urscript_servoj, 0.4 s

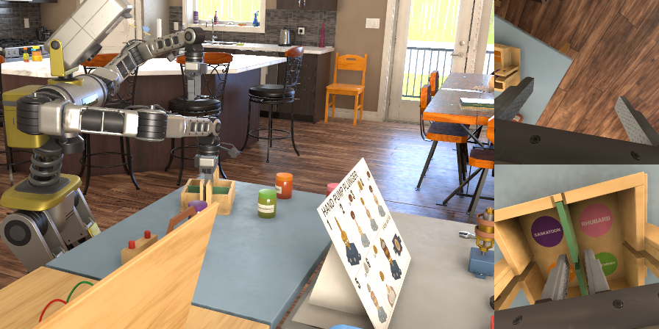R joints 86 -6 -101 64 -89 79 69, 457 91 46, 0 0 -100, 3 -100 0, 22. L joints -18 108 41 105 113 -105 28, 350 390 304, 0 0 -100, 0 100 0, 110. Torso joints 402. Base. Camera 744 -1573 629, -9 95 -28, 99 11 2
servoj([1.4966, -0.1115, -1.7599, 1.1135, -1.5608, 1.3719, 1.1977]) # right
rq_move(204) # right
servoj([-0.3165, 1.8819, 0.7108, 1.8408, 1.9697, -1.8371, 0.4827]) # left
rq_move(0) # left
set_torso([0.402])
set_base([0.000, 0.000, 0.0000])

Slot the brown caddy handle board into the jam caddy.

servoj([1.5593, -0.0919, -1.7198, 1.1510, -1.5248, 1.4262, 1.2076]) # right
set_base([0.000, 0.000, -0.0005])
